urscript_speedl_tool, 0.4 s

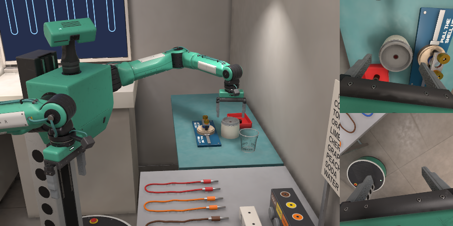R -286 557 877, 0 100 0, -38 0 -92, 110. L 271 704 1670, 0 100 0, -100 0 10, 107. Base. Camera 812, -1 38 92, 100 2 0

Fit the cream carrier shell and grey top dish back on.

speedl(in_tool([0.000, 0.000, 0.000, 0.00, 0.00, 0.00]), a=5) # right
rq_move(0) # right
speedl(in_tool([-0.001, -0.003, 0.010, 0.02, 0.00, -0.24]), a=5) # left
rq_move(7) # left
set_base([0.000, 0.000, 0.000])
